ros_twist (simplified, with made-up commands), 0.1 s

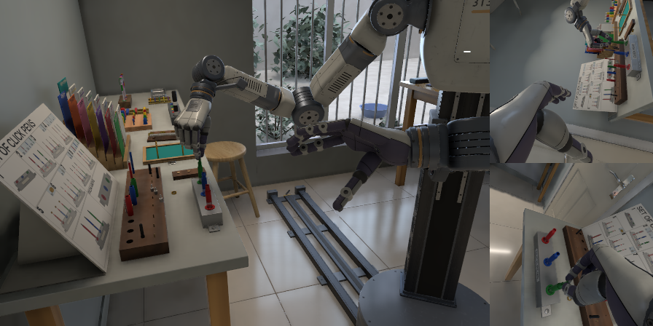R 327 -644 116, 6 -2 -100, 100 3 5, 0, tips 15 38 124, 16 55 125, 6 44 68, -10 41 61, -22 40 55. L 563 -299 208, 48 -71 -52, 51 71 -49, 96, tips 15 12 123, 21 -106 124, 4 -106 125, -13 -107 122, -28 -104 102. Base. Camera 1085 -207 453, -85 -35 -39, -36 93 -4

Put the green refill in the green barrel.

right_twist: {linear: {x: 0.002, y: -0.007, z: -0.005}, angular: {x: 0.00, y: 0.00, z: 0.00}}
right_gripper: {position: 0.000}
right_thumb: {thumb_x: 0.000, thumb_y: 0.000, thumb_z: 0.000}
right_index: {index_x: 0.000, index_y: 0.000, index_z: 0.000}
right_middle: {middle_x: 0.000, middle_y: 0.000, middle_z: 0.000}
right_ring: {ring_x: 0.000, ring_y: 0.000, ring_z: 0.000}
right_little: {little_x: 0.000, little_y: 0.000, little_z: 0.000}
left_twist: {linear: {x: 0.000, y: 0.000, z: 0.000}, angular: {x: 0.00, y: 0.00, z: 0.00}}
left_gripper: {position: 0.096}
left_thumb: {thumb_x: 0.000, thumb_y: 0.000, thumb_z: 0.000}
left_index: {index_x: 0.000, index_y: 0.000, index_z: 0.000}
left_middle: {middle_x: 0.000, middle_y: 0.000, middle_z: 0.000}
left_ring: {ring_x: 0.000, ring_y: 0.000, ring_z: 0.000}
left_little: {little_x: 0.000, little_y: 0.000, little_z: 0.000}
cmd_vel: {linear: {x: 0.000, y: 0.000}, angular: {z: 0.00}}
